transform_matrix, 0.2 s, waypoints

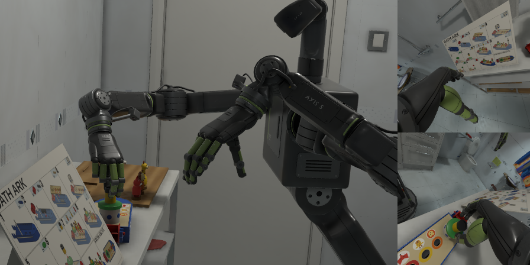R 510 64 126, 0 1 -100, -35 94 1, 43, tips 15 18 124, 24 76 126, 6 76 126, -10 40 66, -21 39 59. L 296 401 268, -1 0 -100, -94 -35 0, 96, tips 15 12 123, 21 -106 124, 4 -106 125, -13 -107 122, -28 -104 102. Base. Camera 456 1646 613, -10 -97 -21, -99 8 6
right matrix: -0.935 -0.354 0.003 0.510 -0.354 0.935 0.007 0.064 -0.006 0.005 -1.000 0.126; gripper: 0.043; thumb: 0.015 0.018 0.124; index: 0.024 0.076 0.126; middle: 0.006 0.076 0.126; ring: -0.010 0.040 0.066; little: -0.021 0.039 0.059
left matrix: 0.345 -0.938 -0.005 0.296 -0.938 -0.345 0.004 0.401 -0.005 0.004 -1.000 0.268; gripper: 0.096; thumb: 0.015 0.012 0.123; index: 0.021 -0.106 0.124; middle: 0.004 -0.106 0.125; ring: -0.013 -0.107 0.122; little: -0.028 -0.104 0.102
base: 0.000 0.000 0.000

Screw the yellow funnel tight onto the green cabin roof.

right matrix: -0.935 -0.355 0.007 0.511 -0.355 0.935 0.005 0.064 -0.008 0.002 -1.000 0.126; gripper: 0.033; thumb: 0.015 0.023 0.124; index: 0.024 0.070 0.126; middle: 0.006 0.070 0.126
left matrix: 0.345 -0.939 -0.008 0.296 -0.939 -0.345 0.005 0.401 -0.008 0.006 -1.000 0.268
base: -0.001 0.000 0.000
